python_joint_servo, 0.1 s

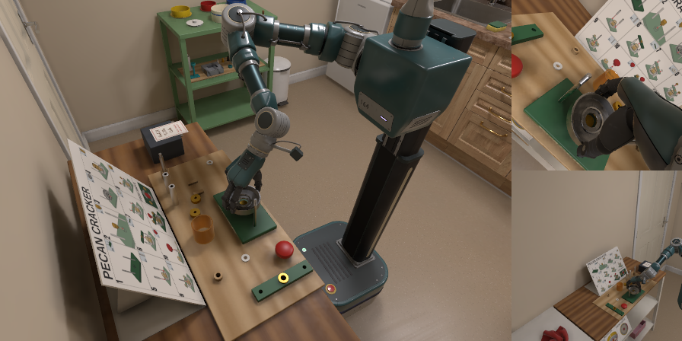R joints 101 31 -118 120 -136 59 -92, 495 6 81, 3 -2 -100, 95 32 2, 89, tips 15 -5 124, 24 98 125, 7 100 126, -10 42 56, -22 42 51. Torso joints 720. Base. Camera 728 528 746, -32 -64 -70, -90 44 2
arm.servo_j([1.759, 0.545, -2.067, 2.089, -2.375, 1.030, -1.602])
arm.gripper.move(0.089)
arm.move_thumb(0.015, -0.005, 0.124)
arm.move_index(0.024, 0.098, 0.125)
arm.move_middle(0.007, 0.100, 0.126)
arm.move_ring(-0.010, 0.042, 0.056)
arm.move_little(-0.022, 0.042, 0.051)
torso.move(0.720)
base.move(0.000, 0.000, 0.000)

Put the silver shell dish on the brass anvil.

arm.servo_j([1.745, 0.543, -2.072, 2.083, -2.392, 1.030, -1.597])
arm.gripper.move(0.075)
arm.move_thumb(0.017, 0.013, 0.126)
arm.move_index(0.023, 0.088, 0.127)
arm.move_middle(0.007, 0.093, 0.126)
arm.move_ring(-0.011, 0.043, 0.055)
arm.move_little(-0.021, 0.041, 0.051)
